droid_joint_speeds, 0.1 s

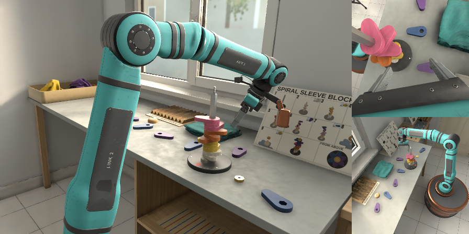R joints 10 9 96 23 93 50, 684 -19 163, -22 43 -88, 89 46 0, 98. Base. Camera -186 -596 467, 66 70 -28, 73 -68 3

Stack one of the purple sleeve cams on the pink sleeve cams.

[-0.08, 0.21, 0.07, 0.00, -0.49, 0.31, 0.00, 0.000, 0.000, 0.00]
